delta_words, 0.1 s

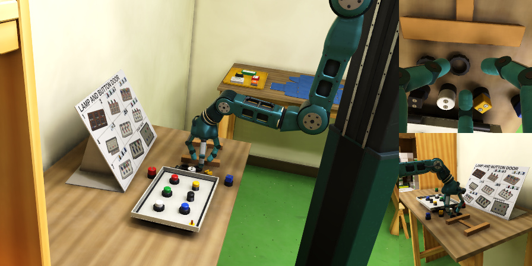R 68 653 1211, 0 100 1, 84 1 -55, 43, tips 0 -30 153, 26 15 153, -26 15 153. Base. Camera 696, 4 42 91, 100 -9 0

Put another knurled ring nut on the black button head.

R left 6 down 6 near 2 ccw 1 close 1t500499500i500500500m500500500 B500500500
